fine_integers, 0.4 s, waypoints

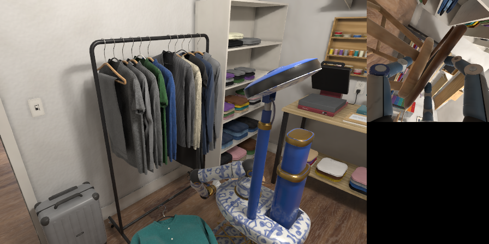R 397 -240 448, 0 -100 -1, 0 -1 100, 75, tips 0 -45 146, 39 23 147, -39 23 147. Camera -484 1014 1633, 68 -61 -41, -67 -74 -1
39708,-24034,44840,15831,14,32,7464,0,-4473,14649,3940,2298,14691,-3945,2292,14666

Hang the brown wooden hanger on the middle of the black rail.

39721,-24021,44856,15835,14,40,4247,0,-1886,14562,2782,1604,14651,-2699,1523,14628
